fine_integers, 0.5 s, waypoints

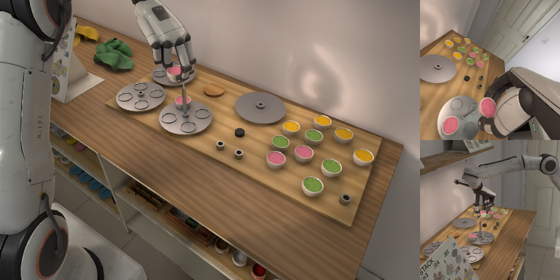R 627 147 1060, 2 0 -100, -26 -97 0, 46, tips 21 32 177, 34 99 178, 9 99 178, -14 60 80, -31 59 72. Base. Camera 55 -348 1514, 60 39 -70, 55 -83 1
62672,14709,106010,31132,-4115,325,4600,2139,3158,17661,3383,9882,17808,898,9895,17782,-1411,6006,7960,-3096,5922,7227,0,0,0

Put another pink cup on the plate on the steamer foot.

60437,17936,96782,30957,-5454,16,3106,2238,4736,17364,3265,8996,17631,874,9265,17591,-1432,6043,7923,-3038,5917,7222,2,8,-2
